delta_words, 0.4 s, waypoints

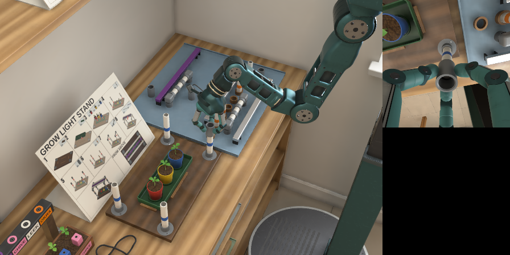R 60 1161 1149, -1 100 0, 94 1 33, 26, tips 0 -21 151, 19 11 152, -18 11 152. Base. Camera 1327, 0 71 70, 100 0 0

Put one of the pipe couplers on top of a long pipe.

R left 1 down 1 open 15t500493500i506504500m492504500 B500500500
